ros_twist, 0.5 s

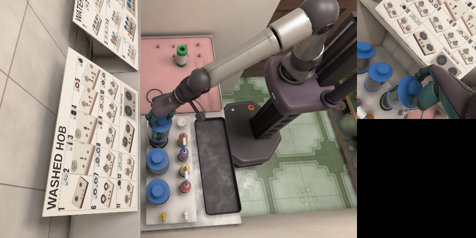R 674 171 1101, 14 0 -99, 97 18 13, 40, tips 14 18 124, 24 72 126, 6 74 126, -10 42 56, -22 42 51. Base. Camera 678 491 1881, -8 -37 -92, -99 14 3

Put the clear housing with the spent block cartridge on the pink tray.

twist: {linear: {x: -0.162, y: -0.028, z: 0.079}, angular: {x: 0.02, y: 0.08, z: -0.29}}
gripper: {position: 0.025}
thumb: {thumb_x: 0.000, thumb_y: 0.000, thumb_z: 0.000}
index: {index_x: -0.001, index_y: -0.002, index_z: -0.001}
middle: {middle_x: 0.000, middle_y: 0.000, middle_z: 0.000}
ring: {ring_x: 0.000, ring_y: 0.000, ring_z: 0.000}
little: {little_x: 0.000, little_y: 0.000, little_z: 0.000}
cmd_vel: {linear: {x: 0.000, y: 0.000}, angular: {z: 0.000}}
